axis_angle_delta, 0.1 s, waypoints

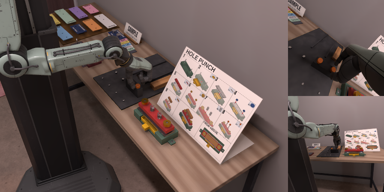R 68 406 68, 0 0 -100, -18 98 0, 17, tips 19 31 149, 20 81 150, 8 53 90, -13 48 80. Base. Camera 1073 6 921, -70 30 -65, 39 92 0

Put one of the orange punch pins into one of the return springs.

position: 0.0 0.0 -0.7; rotation: 0.55 0.51 0.66 0.3; gripper: 1.7; thumb: 0.0 0.0 0.0; index: 0.0 0.0 0.0; middle: 0.0 -0.1 -0.2; ring: 0.0 0.0 0.0
base: 0.0 0.0 0.0
